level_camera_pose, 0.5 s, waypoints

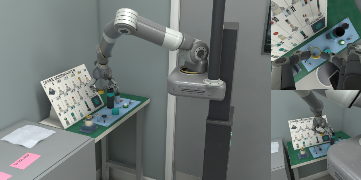R -206 735 2051, -11 94 32, 89 -4 45, 29, tips 0 -28 158, 30 106 171, 0 24 161, -30 96 175. Base. Camera 899, 0 34 94, 100 0 0
R448684763489594532589496545029t500500500i500500500m500500500r500500500 B500500500

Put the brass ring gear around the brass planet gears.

R439686730483594529580496560014t500506498i500492503m500491496r500498501
